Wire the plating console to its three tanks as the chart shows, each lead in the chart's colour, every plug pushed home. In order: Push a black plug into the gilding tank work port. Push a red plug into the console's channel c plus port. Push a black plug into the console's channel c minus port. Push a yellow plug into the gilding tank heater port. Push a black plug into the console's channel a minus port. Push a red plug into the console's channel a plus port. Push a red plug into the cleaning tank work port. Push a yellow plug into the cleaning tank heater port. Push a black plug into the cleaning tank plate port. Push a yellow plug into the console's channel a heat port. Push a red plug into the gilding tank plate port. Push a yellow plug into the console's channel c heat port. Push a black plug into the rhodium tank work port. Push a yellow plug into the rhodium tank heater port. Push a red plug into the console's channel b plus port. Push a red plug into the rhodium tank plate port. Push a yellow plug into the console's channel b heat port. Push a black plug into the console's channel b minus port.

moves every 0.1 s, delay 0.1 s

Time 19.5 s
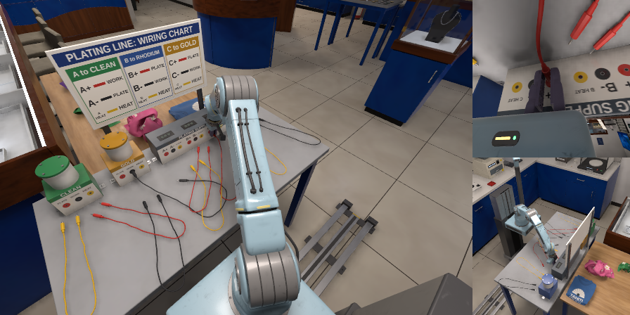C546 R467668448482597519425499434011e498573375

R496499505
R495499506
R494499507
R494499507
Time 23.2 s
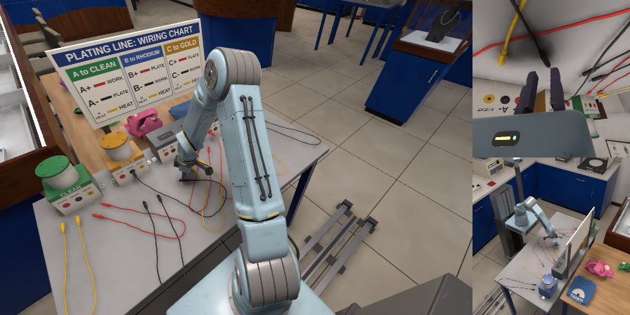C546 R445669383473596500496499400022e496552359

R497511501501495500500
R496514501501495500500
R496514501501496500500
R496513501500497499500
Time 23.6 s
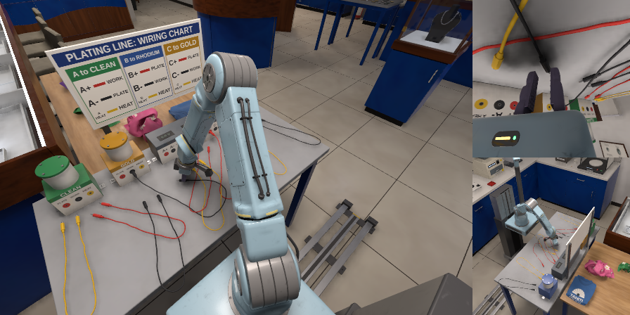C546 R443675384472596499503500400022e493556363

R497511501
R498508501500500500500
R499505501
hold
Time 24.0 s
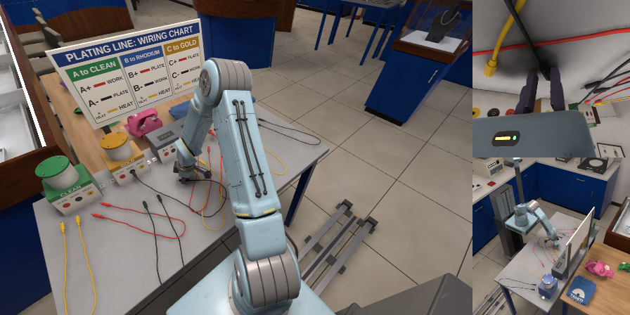C546 R442678384473596499504500400022e492559364

hold
R500500500500500500478
R500500500
hold
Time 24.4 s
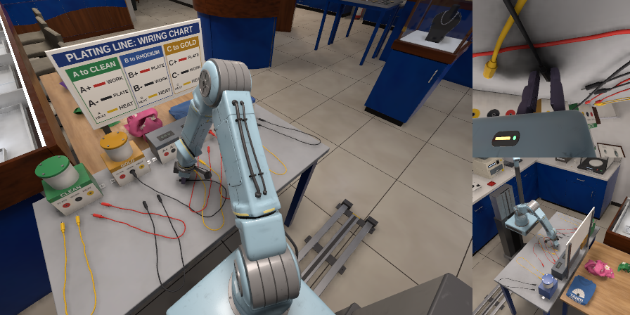C546 R442679384473596499504500400014e492559365

hold
hold
hold
R501491500
R502481502
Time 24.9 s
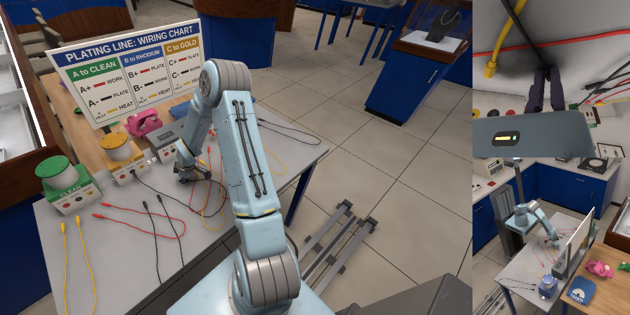C546 R442678384473596499504500400011e492558364

R505469505500503500500
R509462510500506500500
R516467519500510500500
R522478529500515500500
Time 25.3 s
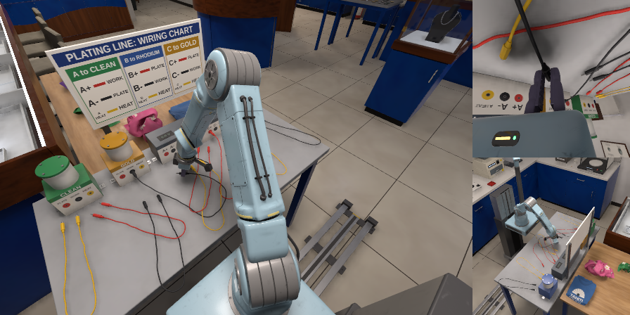C546 R445664388473596501497500400011e499549358

R523490532500517500500
R522497531500517500500
R521500529500517500500
R520500528500517500500
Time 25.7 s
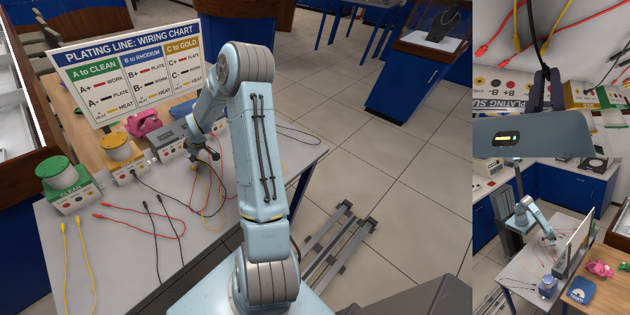C546 R455660401474596507472500404011e503549358

R520500528501517500500
R520500528501517500500
R520499529500517500500
R521499531500517500500
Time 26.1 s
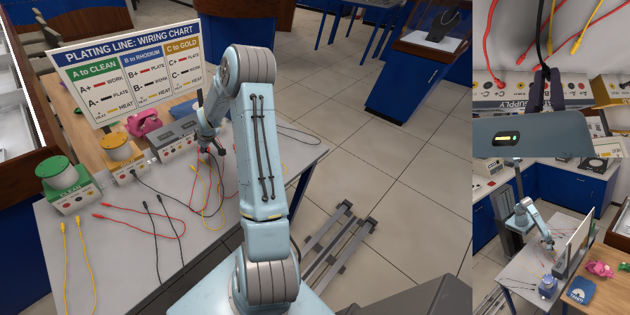C546 R463660412476596514451500413011e504551360

R523500534500517500500
R525501538500516500500
R526501540501512499500
R526503540501507499500
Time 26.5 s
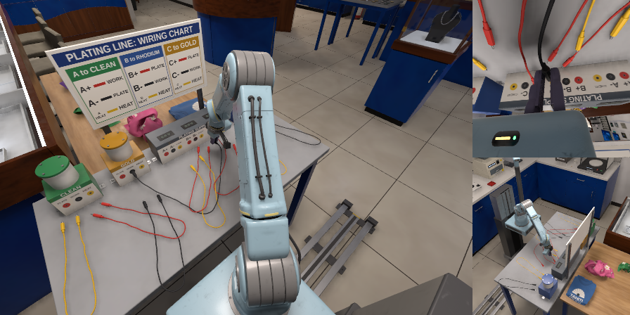C546 R474660430481596519428500430011e505557366

R519509535500503500500
R511515530
R499516523
R491512517
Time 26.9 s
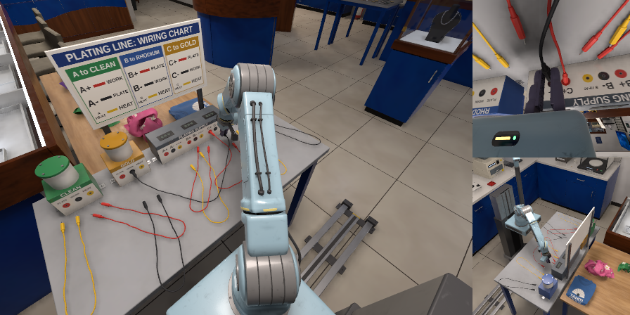C546 R480665445482596520425500433011e507568373

R490507512
R493502509
R496500505
hold
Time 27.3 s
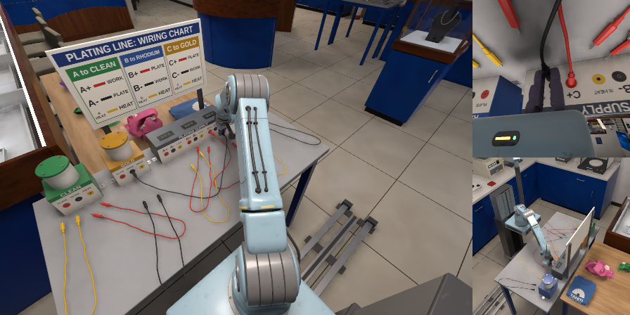C546 R476667450482596520425500433011e504572376

hold
hold
R499500501
R498500502
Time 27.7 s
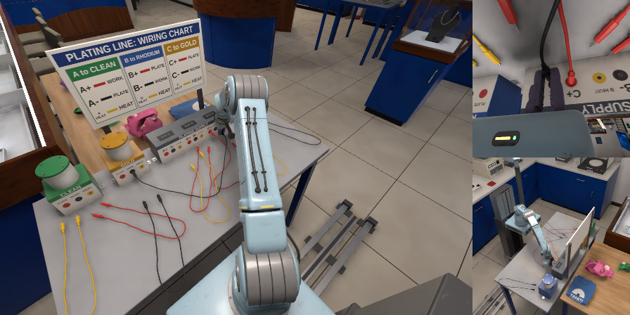C546 R476667450482596520425500433011e504572376

R497501503
R497501504
R497500504
R497499504
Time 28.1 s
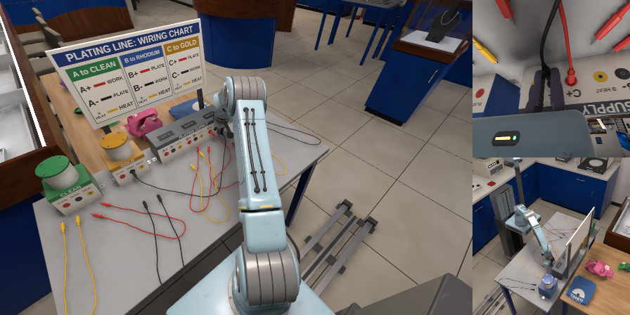C546 R475668452482596520425500433011e503574376

R496500504
R496500504
R496500504
R497499505
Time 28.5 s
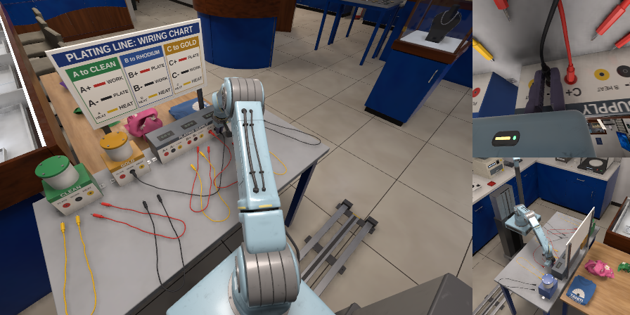C546 R473668453482596520426500433011e502576377

R496499505
R496499506
R496499506
R495499507
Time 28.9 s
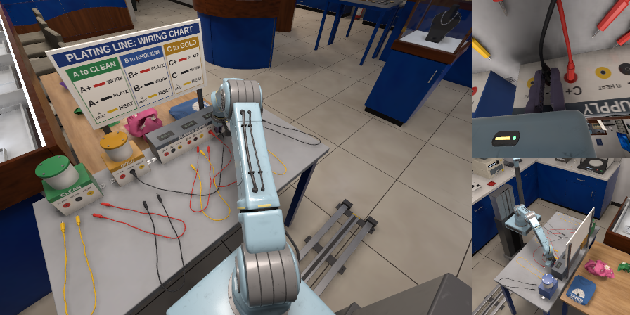C546 R472668454482597519426500433010e501577378

R495499507
hold
R497499504
hold
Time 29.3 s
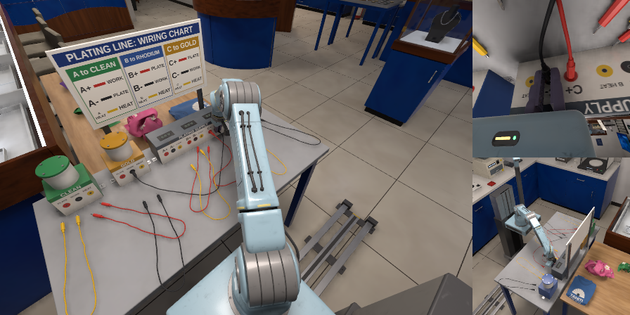C546 R472668455483597519426500433010e500578378

hold
R499499502
R500500501502500501510
R500500500501500500508
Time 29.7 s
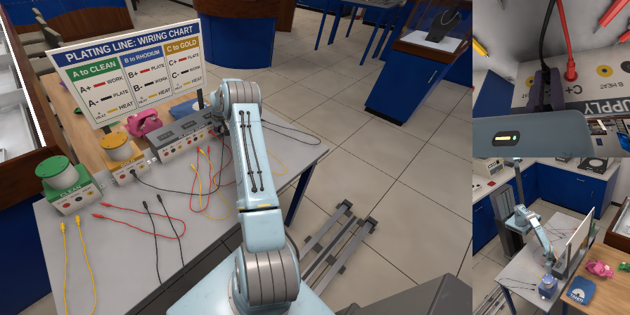C546 R472668455482596520426500433011e501578378

hold
hold
R501498499
R503493495
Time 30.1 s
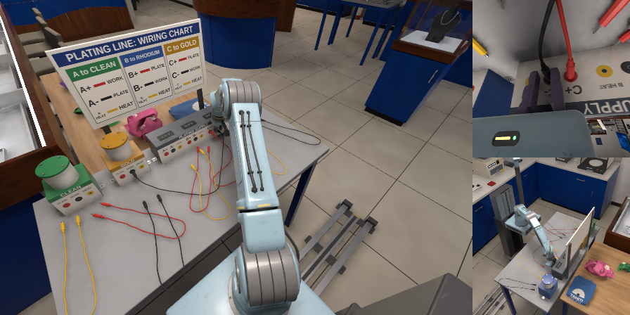C546 R472668455483596520426500433019e500577377

R504486489499500500500
R500483476499501500500
R492484464500501500503
R484489457500501500500
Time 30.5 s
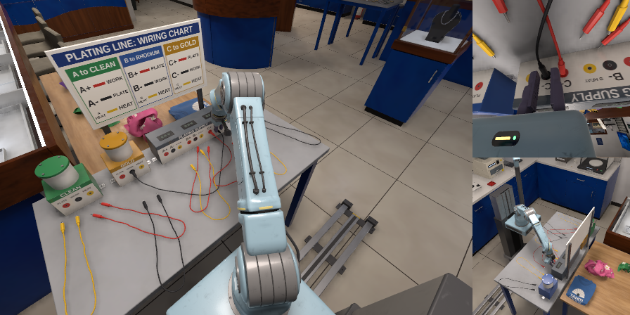C546 R471661445483596520425500434021e501566371

R479495455500502500500
R476498454500502500500
R476498455500503500500
R477498456499503501500
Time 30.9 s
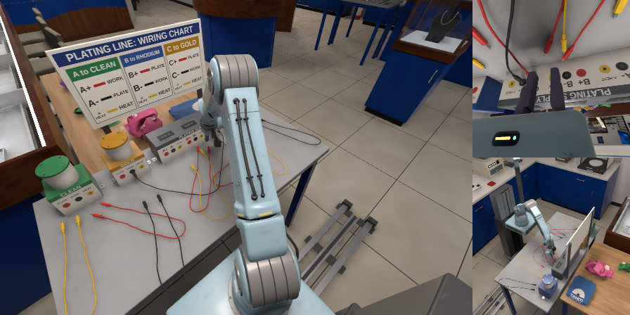C546 R462659424483596521422500437022e494554360

R476499456499502501500
R477501456500502500500
R476505458500502500500
R481515470
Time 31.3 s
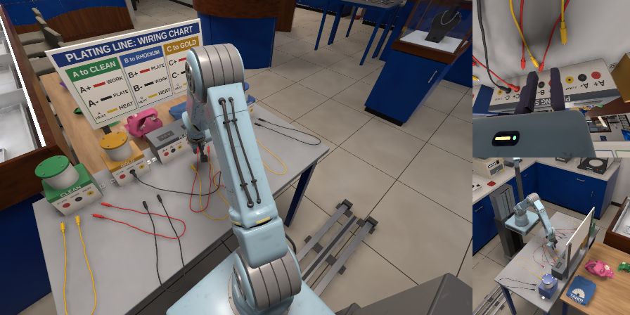C546 R454660407483596521421500439022e488548353

R488524485500501500500
R493523495
R496515499
R499507501
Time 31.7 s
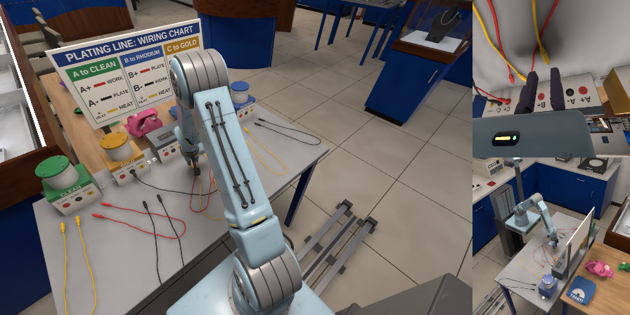C546 R449668401483596522420500440022e480550352

hold
R500500500
hold
hold
hold
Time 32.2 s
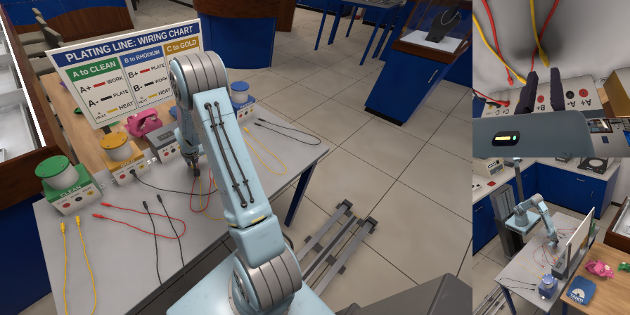C546 R449669401483596522420499440022e480552353

R500506501500499500497
R499511503
R499514505499499500500
R498514504
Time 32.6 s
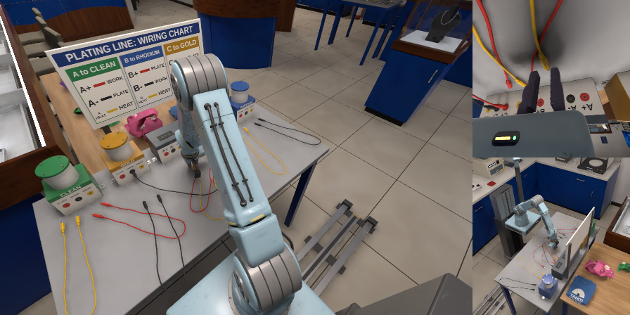C546 R448673402483596521420499440019e479554355

R499514504500499499500
R499511503
R499508502
R499504502
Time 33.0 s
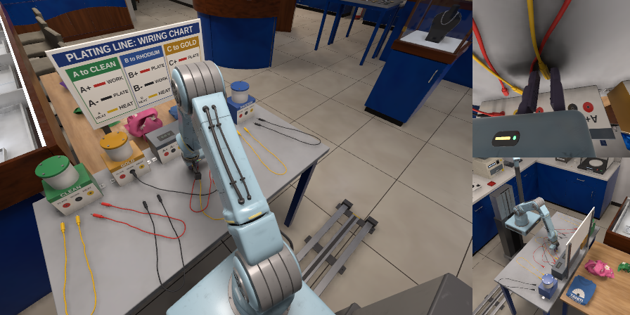C546 R448678403484597520421500439019e478558358

R500502501
hold
hold
R500502500500500501482
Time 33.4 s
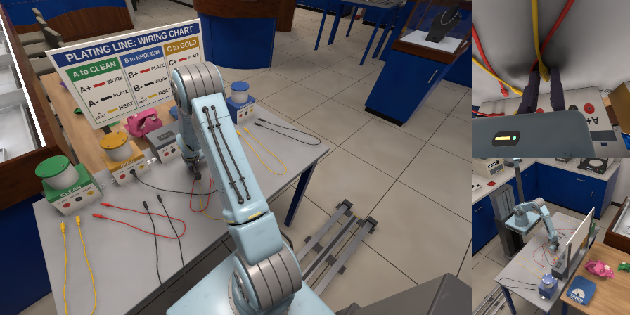C546 R448679404484597521421500439018e477559359

hold
hold
hold
hold
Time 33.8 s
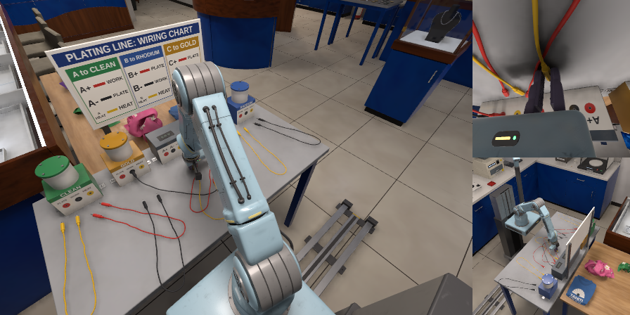C546 R448678404483596521421500439011e478559359

hold
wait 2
R497492498
R496481497
R493468496
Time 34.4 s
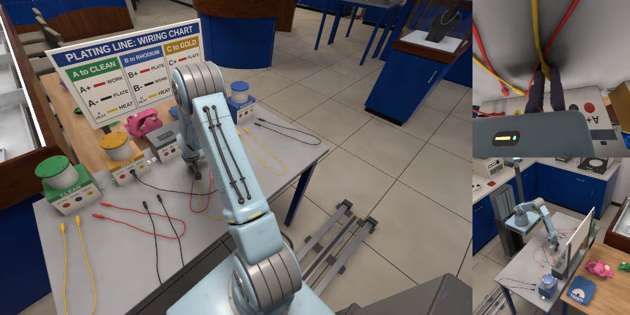C546 R447676403483596521421499439011e478556357

R487461492500499500500
R475467484500498500500
R464479478500497500500
R456491475499497500500
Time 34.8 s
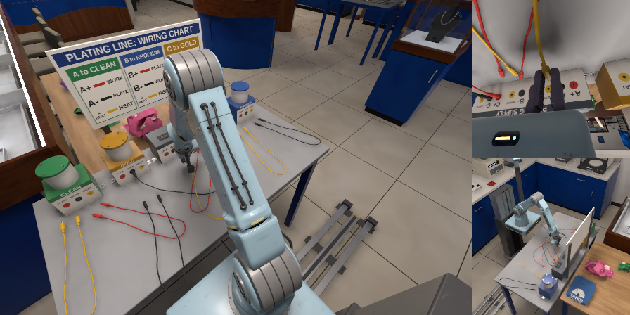C546 R441663399482596521422499438011e477549348

R454497473499497500500
R455500474500497500500
R456502476
R460509483500499500500
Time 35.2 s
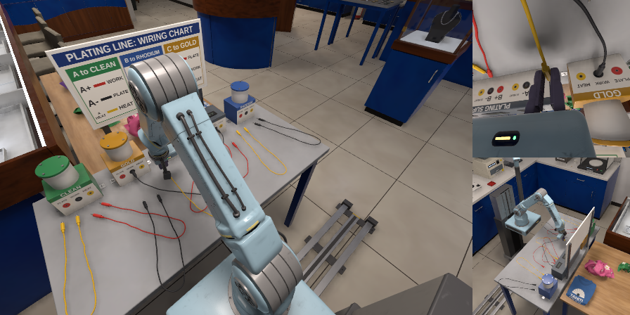C546 R419661386482596519425499434011e461549337

R467516493
R475517504
R483513511
R489507512
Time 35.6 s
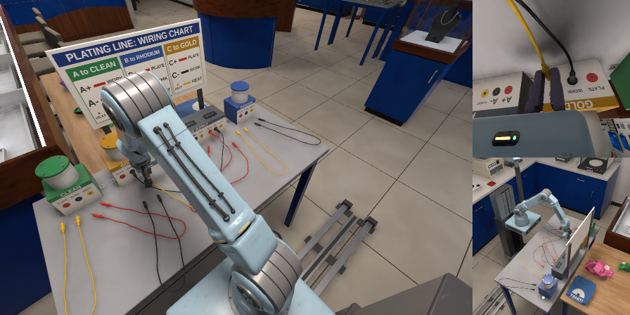C546 R406667384482597519425499433011e453557337

R493503509
R496500505
hold
hold
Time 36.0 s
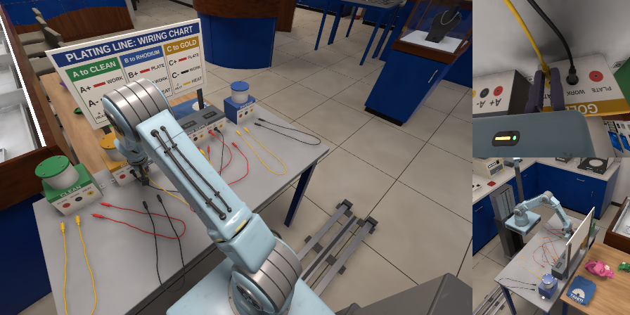C546 R403668388482596519425499433011e452560338

hold
R500499501
R500499503
R500499504
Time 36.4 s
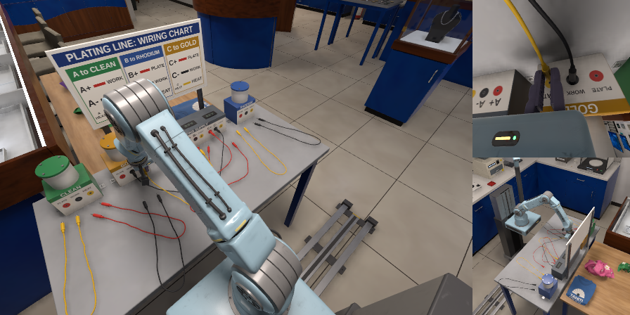C546 R403668388482596519425499433011e452560339

R498500504
R496500504
R496500505
R496500505
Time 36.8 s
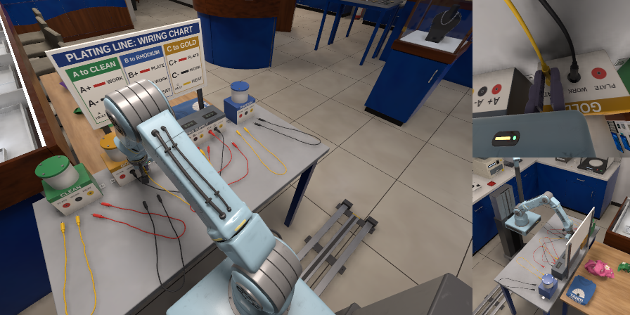C546 R403668389482597519425499433011e452560339

R495500506
R495500507
R494500508
R494500508
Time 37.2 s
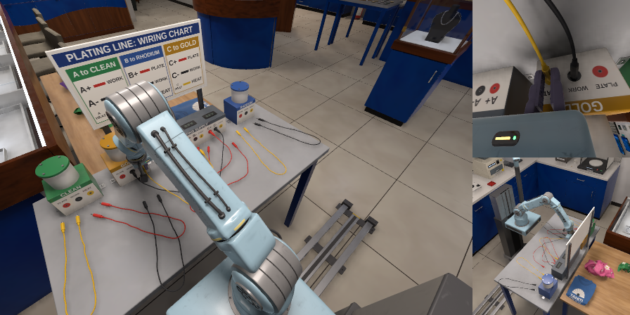C546 R401668391483597518425499434011e451562340

hold
hold
R498499503
R500499501502500501510
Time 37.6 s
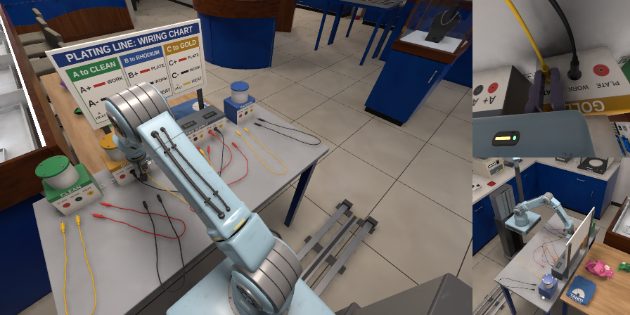C546 R401668391483597518425499434011e451562341

R500499500502500501508
hold
hold
R501499499
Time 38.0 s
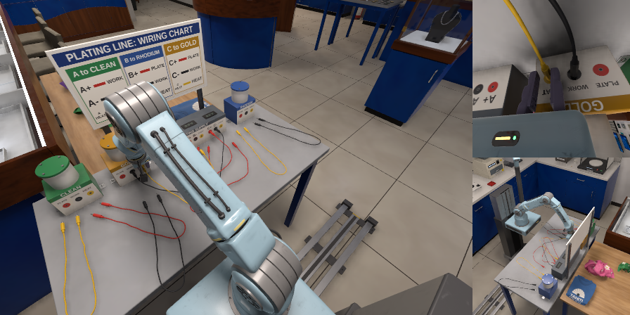C546 R401667391482596519425499434019e451561340

R504493495499500499500
R507487489498500499500
R514483478499501500500
R521484467500502500503
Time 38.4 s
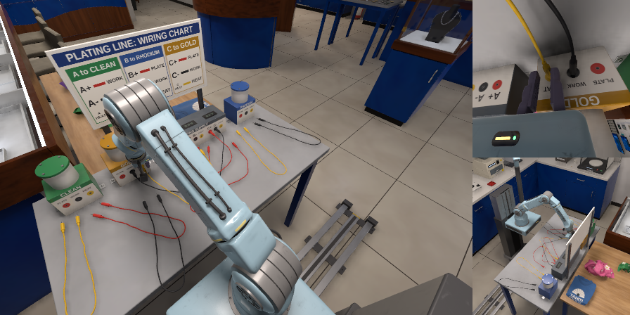C546 R404664388482597518425499434019e454556336

R526488461501505500500
R527494459501507500500
R527500458500507500500
R526504460500507499500
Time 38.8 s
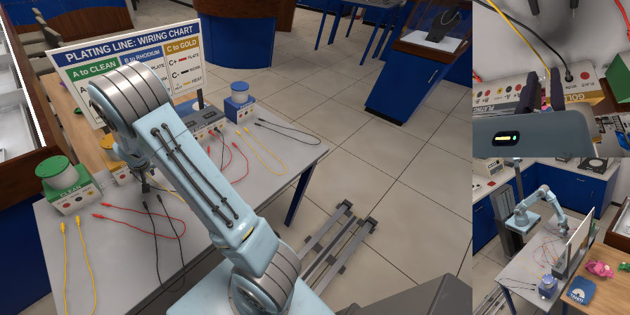C546 R415659371484596521420499440022e458544323

R519515471500505499500
R510524483500503500500
R504523495500502500500
R500515500
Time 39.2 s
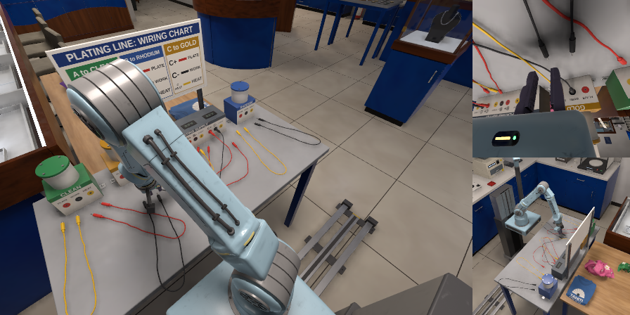C546 R423665360485596522416500445022e456545320

R499508500
hold
hold
hold
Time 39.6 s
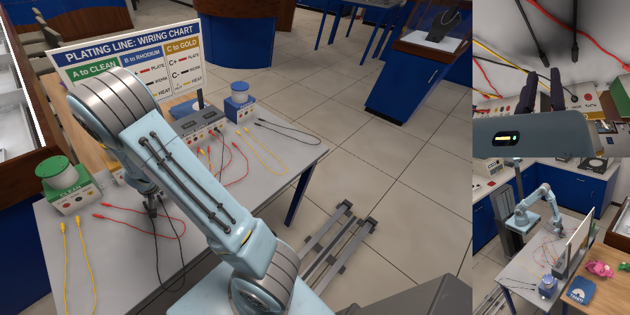C546 R422669360486596522416500446022e453547322

R500505502500499500500
R500511503500498500500
R499515504500498500500
R499514505500498500500
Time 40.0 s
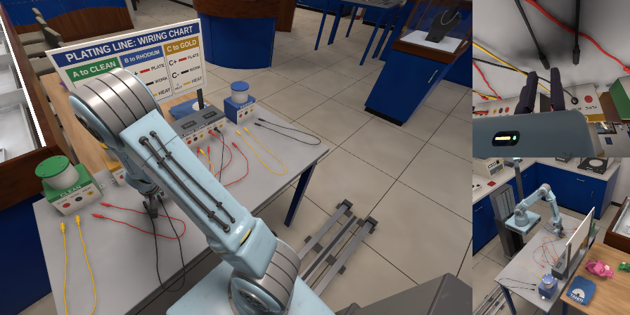C546 R422673361485596522417500444022e452550325

R500512504
R500510503500499500500
R500508502
R500505501
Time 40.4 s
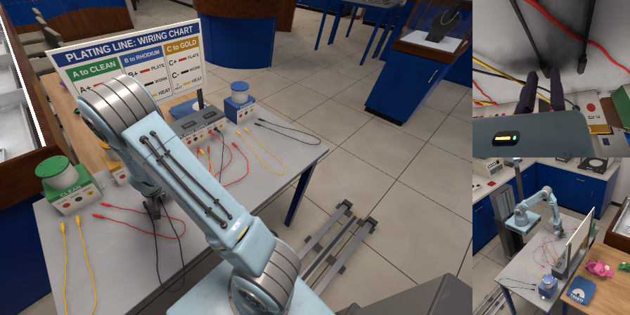C546 R422677362485597521418500443022e450553328

R500503500
hold
hold
R500500500500500500478
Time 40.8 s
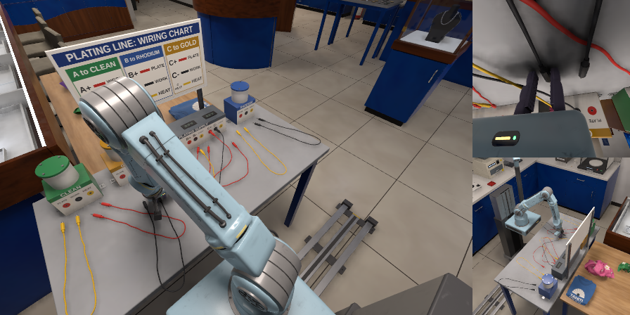C546 R422679363485597521418500443022e450554329

hold
hold
hold
hold
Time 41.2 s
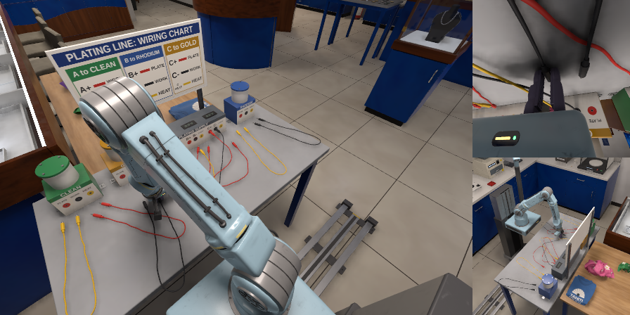C546 R422679363485597521418500443011e450554329

hold
hold
hold
R501490501
R502479503
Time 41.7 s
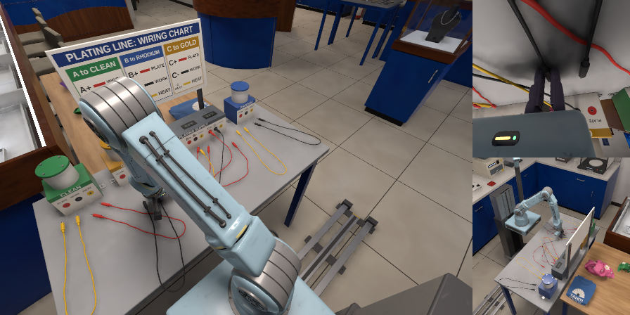C546 R422678362485597521418500443010e450554329

R505467507
R508461514500499500500
R513467527500497500500
R517480540500495500500
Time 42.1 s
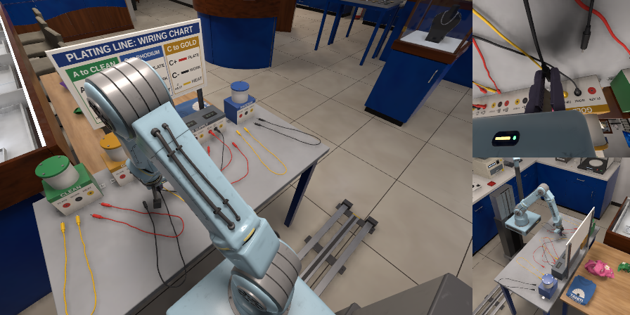C546 R426663370484596521419500441010e461544328

R519492548500494500500
R520497549500495500500
R520500550500496500500
R518502548500497500500
